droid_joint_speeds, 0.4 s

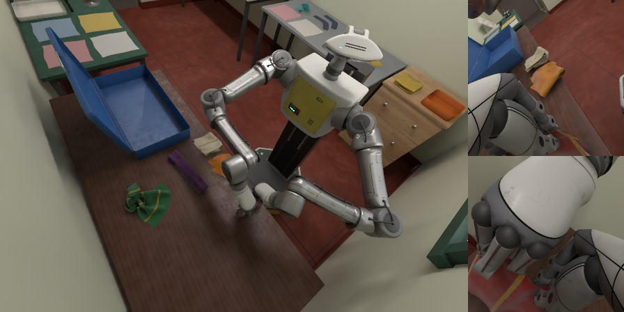R joints 74 23 -66 92 79 -58 -5, 617 145 906, 1 1 -100, 11 99 1, 0, tips 17 39 134, 26 53 135, 6 53 135, -11 47 60. L joints 51 60 -47 120 99 -67 -34, 533 155 906, 0 -1 -100, 11 99 -1, 0, tips 16 -37 135, 26 -52 135, 7 -54 136, -11 -47 60. Torso joints 678. Base. Camera 937 251 1776, -44 -32 -84, -74 66 14

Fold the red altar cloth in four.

[0.09, 0.03, 0.01, 0.02, 0.08, -0.03, 0.03, 1.00, 0.000, 0.000, 0.000, 0.000, 0.000, 0.000, 0.000, 0.000, 0.000, 0.000, 0.000, 0.000, 0.07, 0.03, 0.06, 0.02, 0.08, -0.05, 0.05, 1.00, 0.000, 0.000, 0.000, 0.000, 0.000, 0.000, 0.000, 0.000, 0.000, 0.000, 0.000, 0.000, 0.000, 0.000, 0.000, 0.000]
